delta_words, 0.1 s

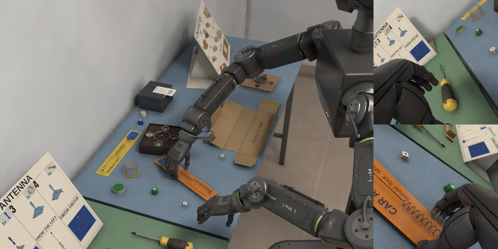R -49 1116 1229, -1 100 -1, -67 -1 -74, 39, tips 13 14 105, 17 65 105, 3 65 105, -11 64 102, -23 61 92. L 57 1013 908, -16 99 5, 95 17 -27, 62, tips 12 -2 104, 18 -77 105, 3 -77 105, -11 -77 102, -23 -78 90. Base. Camera 1920, -1 60 80, 100 3 0

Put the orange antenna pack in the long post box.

R up 39 tipnear 2 tipleft 1 close 15t501521495i499487498m500493499r501498500l500500500 L right 0 open 1t500500500i500500500m500500500r500500500l500500500 B500500500
